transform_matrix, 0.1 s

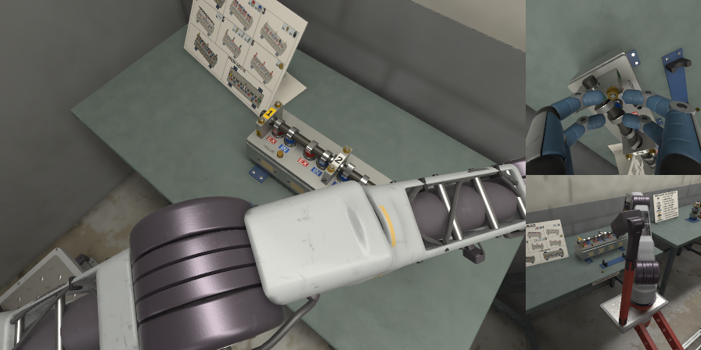R 879 -352 1059, 9 18 -98, -89 45 0, 23, tips 18 -19 130, 18 20 131, -18 19 130, -18 -19 130. Base. Camera 558 -249 1639, 32 28 -91, 65 -76 -1
matrix: -0.443 -0.892 0.093 0.879 -0.874 0.453 0.177 -0.352 -0.200 -0.003 -0.980 1.059; gripper: 0.023; thumb: 0.018 -0.019 0.130; index: 0.018 0.020 0.131; middle: -0.018 0.019 0.130; ring: -0.018 -0.019 0.130
base: 0.000 0.000 0.000

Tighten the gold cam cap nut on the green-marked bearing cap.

matrix: -0.143 -0.989 0.032 0.872 -0.969 0.146 0.197 -0.351 -0.200 -0.003 -0.980 1.061; thumb: 0.018 -0.019 0.131; index: 0.018 0.020 0.130; ring: -0.018 -0.018 0.131
